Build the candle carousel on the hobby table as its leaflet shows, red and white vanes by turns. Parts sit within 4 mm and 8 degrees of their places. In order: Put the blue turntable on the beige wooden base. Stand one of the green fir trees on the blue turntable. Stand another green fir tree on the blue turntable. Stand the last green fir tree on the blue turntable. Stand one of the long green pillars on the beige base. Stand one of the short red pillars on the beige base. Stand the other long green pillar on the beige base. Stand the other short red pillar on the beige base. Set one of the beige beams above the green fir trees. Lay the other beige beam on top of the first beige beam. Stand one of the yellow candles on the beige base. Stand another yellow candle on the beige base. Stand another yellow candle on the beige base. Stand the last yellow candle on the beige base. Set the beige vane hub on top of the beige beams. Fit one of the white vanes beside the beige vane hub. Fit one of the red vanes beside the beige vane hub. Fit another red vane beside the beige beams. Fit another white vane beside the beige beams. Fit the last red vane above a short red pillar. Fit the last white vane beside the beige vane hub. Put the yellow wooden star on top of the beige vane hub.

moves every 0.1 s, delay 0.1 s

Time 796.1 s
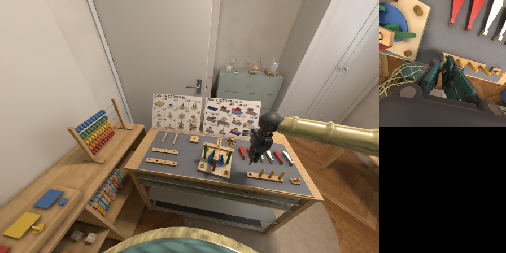C538 R580638357500600500599500484009e666563273

R470473535e475487537
R468476537e472489538
R466479537e470489538
R465480536e468489537
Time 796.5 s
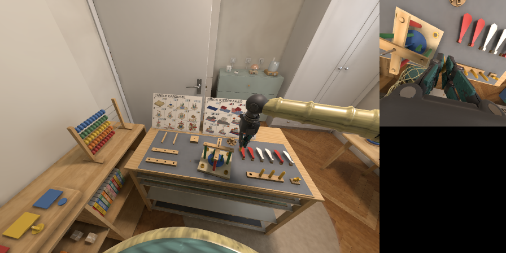C538 R566626372500600499599500484008e655555288

R464480535e467489535
R463481532e466490533
R460480529e464489532
R457481525e464491530
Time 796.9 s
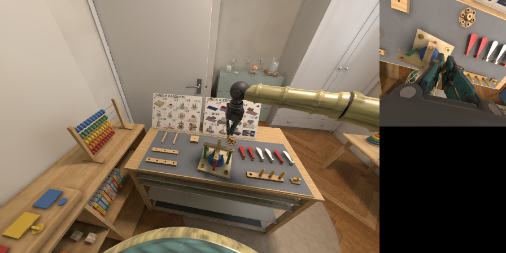C538 R550618387500600499599500484008e640551304

R457484518
R460491511
R466504507
R473519505
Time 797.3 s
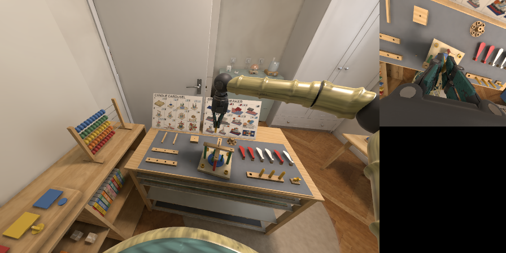C538 R532612394500600499599500484008e626547315

R483535503
R491546502
R497549500
R500545500
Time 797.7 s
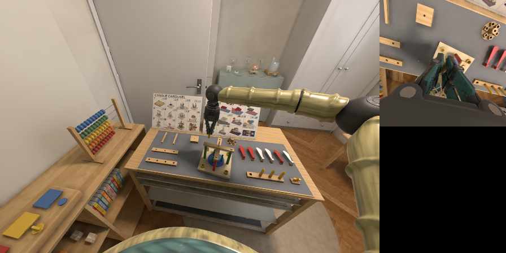C538 R526629395500600499599500484008e620553321

R500538500
R500530500
R500521500
R500514500
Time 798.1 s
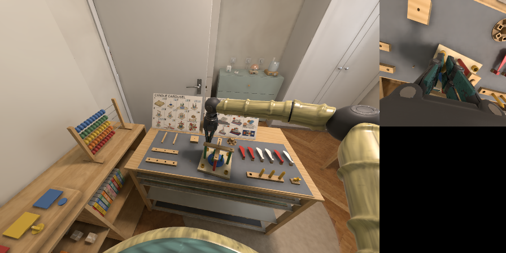C538 R526644395500600499599500484008e620561323

R500506500
R500501499
hold
hold
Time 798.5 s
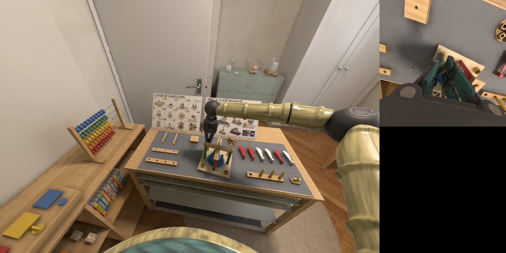C538 R526647395500600500599500484008e620563323

R499503500500500499500
R499506500
R500508500
R501509500
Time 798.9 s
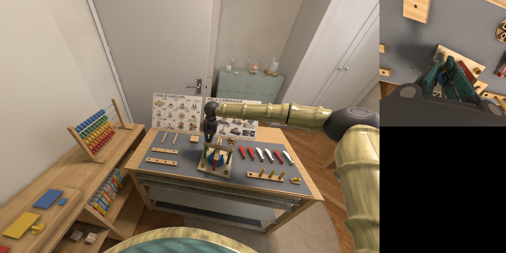C538 R526648395501600500599499484008e619563324

R500509500e501510501
R499508500e499508502
R500507500
R500506500
